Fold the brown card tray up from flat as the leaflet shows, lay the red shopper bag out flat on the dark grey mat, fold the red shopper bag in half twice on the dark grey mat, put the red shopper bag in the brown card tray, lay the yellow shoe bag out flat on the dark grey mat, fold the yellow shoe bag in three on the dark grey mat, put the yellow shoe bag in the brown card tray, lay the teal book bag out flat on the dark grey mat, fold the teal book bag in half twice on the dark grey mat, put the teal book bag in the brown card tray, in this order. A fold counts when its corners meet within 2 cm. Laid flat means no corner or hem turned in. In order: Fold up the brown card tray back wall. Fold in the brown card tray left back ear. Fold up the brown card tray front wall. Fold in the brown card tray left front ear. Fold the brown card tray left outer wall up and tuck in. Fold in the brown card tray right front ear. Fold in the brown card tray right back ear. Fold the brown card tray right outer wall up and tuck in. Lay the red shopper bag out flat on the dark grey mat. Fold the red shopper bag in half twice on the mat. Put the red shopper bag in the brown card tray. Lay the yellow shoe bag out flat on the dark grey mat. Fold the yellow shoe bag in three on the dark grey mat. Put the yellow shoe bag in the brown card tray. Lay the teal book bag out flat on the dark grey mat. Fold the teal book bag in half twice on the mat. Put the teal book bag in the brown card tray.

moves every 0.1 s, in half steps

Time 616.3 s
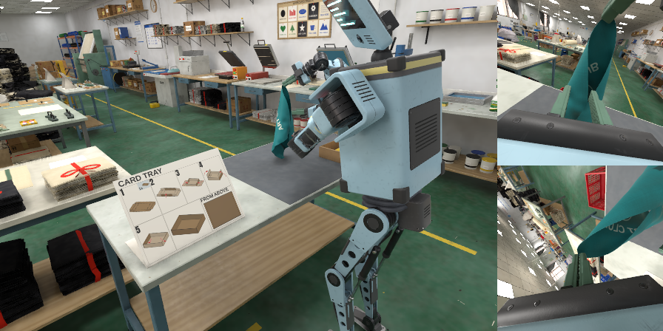C524 R542564651419552528537582456001e651576645 L554595636419512557558501582035e549608548

Le465458518
Le469456517
L500498502498500500497e475454519
L494482520503490505500e504456528
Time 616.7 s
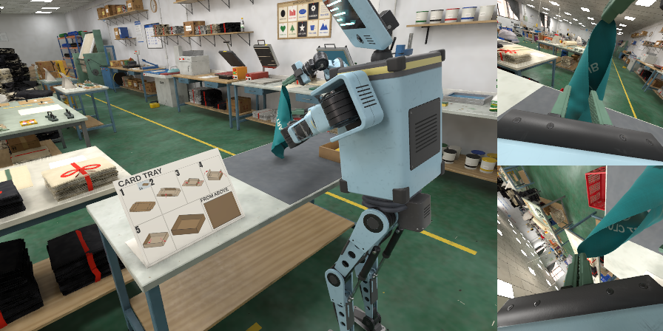C524 R541564651419552528537582456001e651576645 L554595636419511557557501582034e543599552

L486466540510482510500e539466533
L492472532508486509500e539484520
hold
L500498500
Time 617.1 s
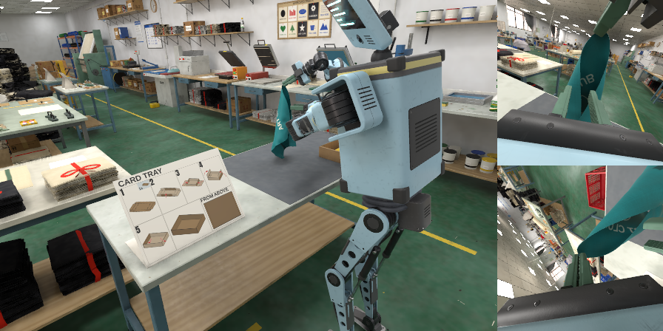C524 R542564651419552528537582456001e651576645 L552590642413504549549500587032e549594557

hold
hold
hold
L500502500
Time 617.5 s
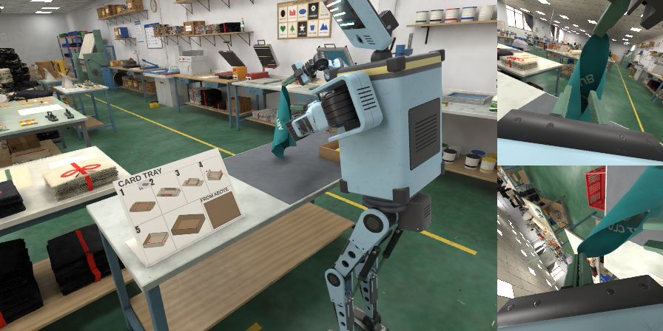C524 R541564651419552528537582456001e651576645 L552590642413504550550500587032e549594557

L498502498
hold
hold
hold
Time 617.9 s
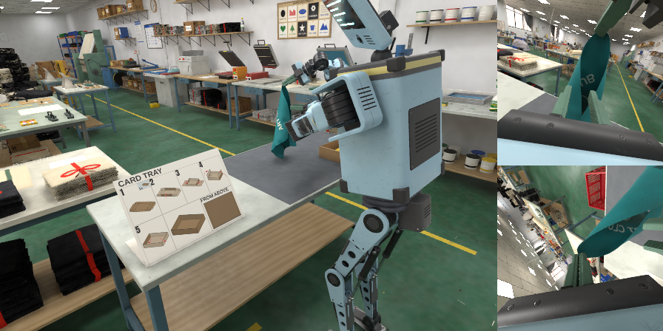C524 R541564651419552528537582456001e651576645 L552590642413504550550500587032e548594557

L484500510
L469502517
L461502520
L463502520500500500495
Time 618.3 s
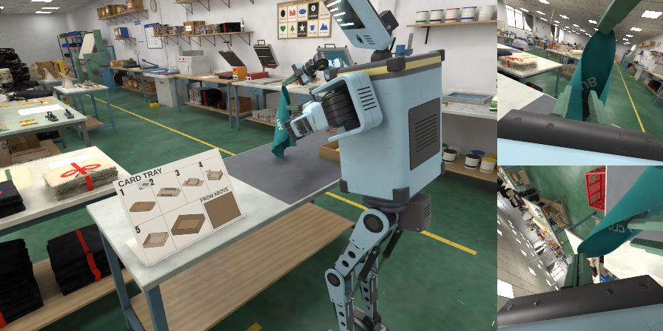C524 R541564651419552528537582456001e651576645 L545590645413504549549500587031e547594557

L468508515500500498500
L473518508499502496495
L479528498496502493500
L482536492494502491495
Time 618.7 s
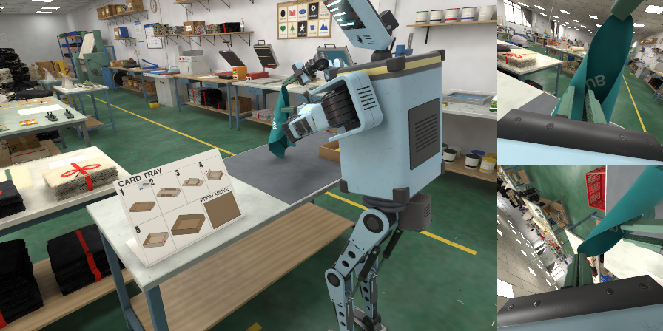C524 R542564651419552528537582456001e651576645 L540594646414507550550500587022e544595555

L485540489494504489496e480514484
L485540487494504489497e478514482
L485540487494504489500e477518480
L485544487491506488500
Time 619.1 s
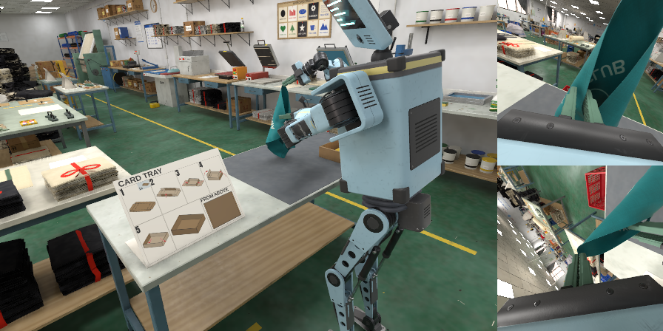C524 R541564651419552528537582456001e651576645 L536604643417518552553500585014e540599551

L487540486491506488500
L487536486494506489500
L487542484492508489500
L487538486492508489500
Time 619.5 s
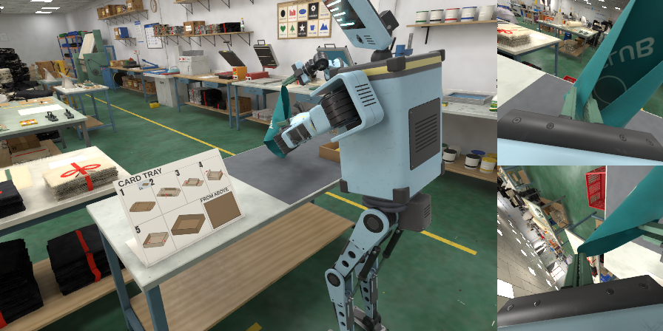C524 R542564651419552528537582456001e651576645 L533613640422528555558501582014e535604546

L492522491496504493500
hold
hold
hold
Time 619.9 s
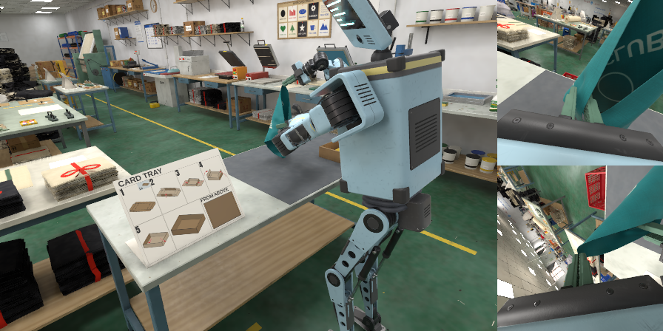C524 R542564651419552528537582456001e651576645 L533615640423531556559500581014e533605544

hold
hold
hold
hold
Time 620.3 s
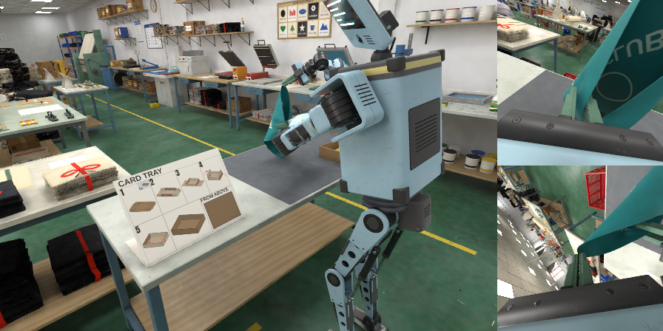C524 R541564651419552528537582456001e651576645 L533615640423531556559500581014e533605544

hold
hold
hold
hold
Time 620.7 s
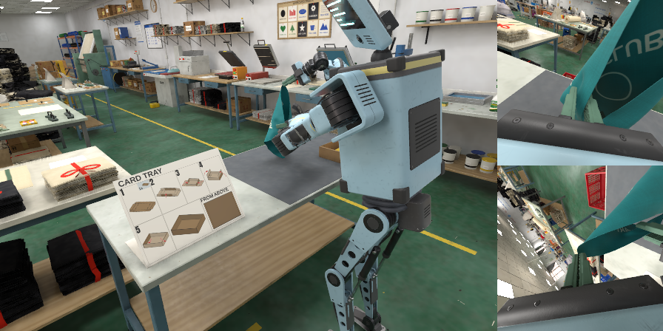C524 R541564651419552528537582456001e651576645 L533615640423531556559500581014e534605544

hold
hold
hold
hold
hold
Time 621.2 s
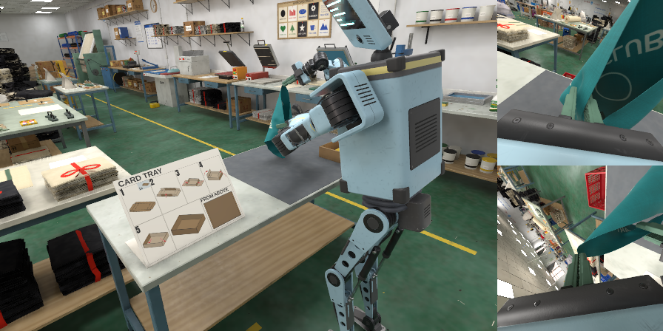C524 R541564651419552528537582456001e651576645 L533615640423531556559500581014e533605544

L496508493497504496497
L490514484494508493496
L487514478494508493500
L489514478494508493500
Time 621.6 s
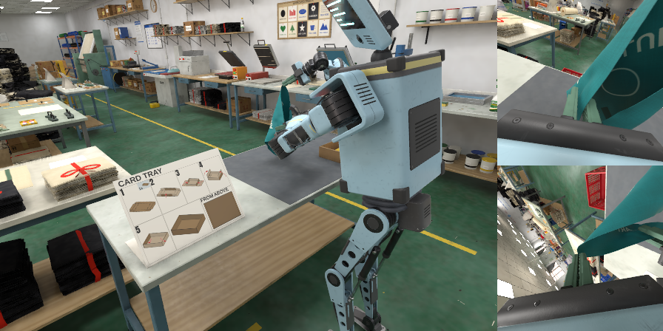C524 R541564651419552528537582456001e651576645 L531617636427536559563500578010e530607540

L490514480494508493500e470502476
L490514482494508493500
L494508489497506496503
hold
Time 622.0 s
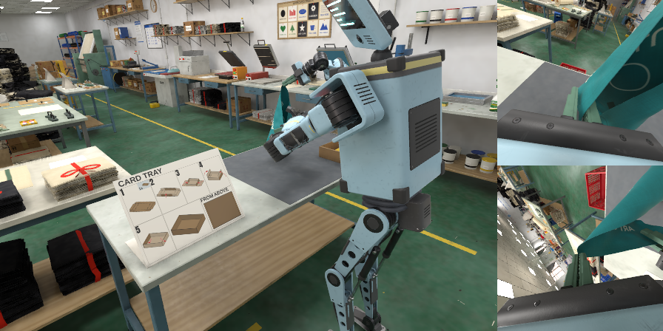C524 R541564651419552528537582456001e651576645 L529619633432540561567500575010e524607536

hold
hold
hold
hold
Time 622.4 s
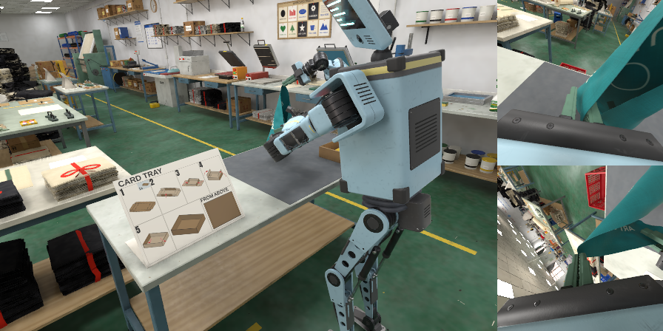C524 R541564651419552528537582456001e651576645 L529619633432540561567500575013e524608536

hold
hold
L500498498
hold
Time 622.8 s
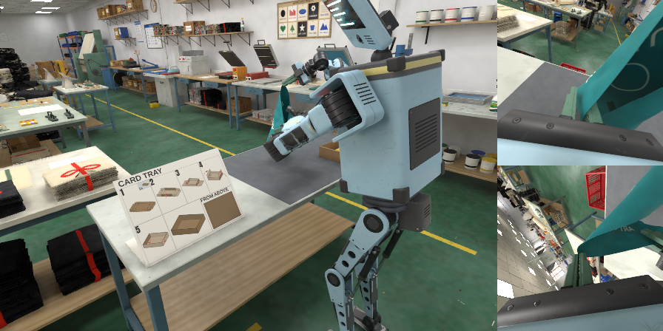C524 R541564651419552528537582456001e651576645 L529619633432540561567500575013e524608536

hold
hold
hold
hold
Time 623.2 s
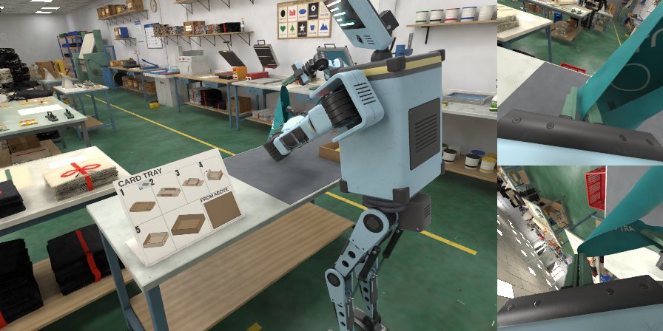C524 R541564651419552528537582456001e651576645 L529619633432540561567500575013e524608536

hold
hold
hold
L509502494503502504500
L518504486508502509500
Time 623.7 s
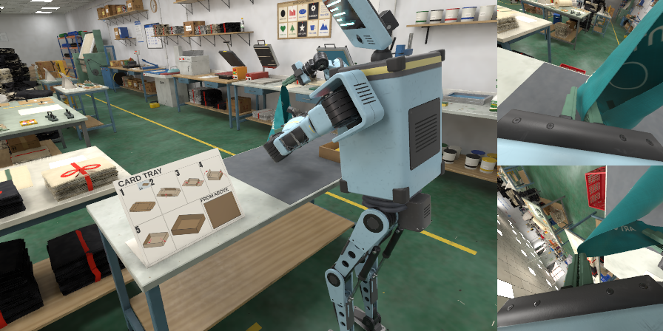C524 R541564651419552528537582456001e651576645 L530619632432538562567500574013e524608535

L521504483510502510500
L521502483508504511500
L521502483508504511500
L521504483510504510500
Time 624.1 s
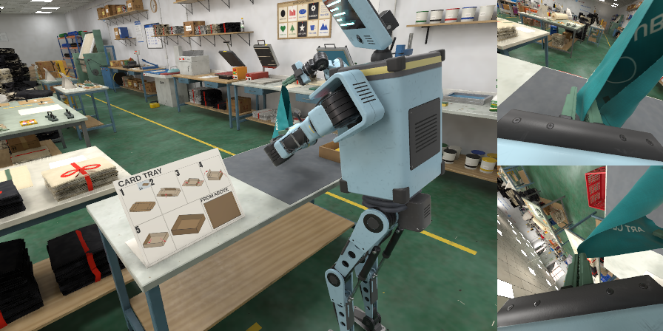C524 R541564651419552528537582456001e651576645 L535620628431528566569500572013e524611532

L519504484510502510500
L520504486508502509500
L512502491505502505500
hold
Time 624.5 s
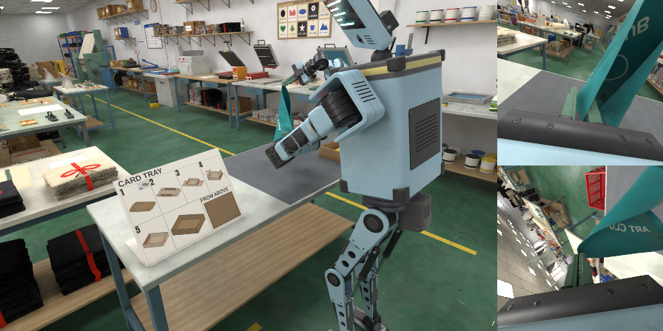C524 R542564651419552528537582456001e651576645 L538621626430521569570500571013e525613530

L500500500
hold
hold
hold
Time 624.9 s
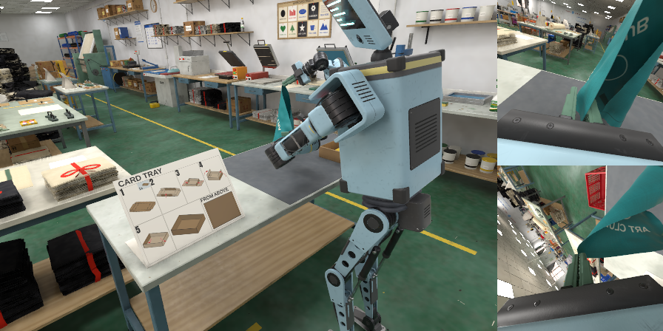C524 R541564651419552528537582456001e651576645 L538621626430521569570500571013e525613530

hold
hold
hold
hold
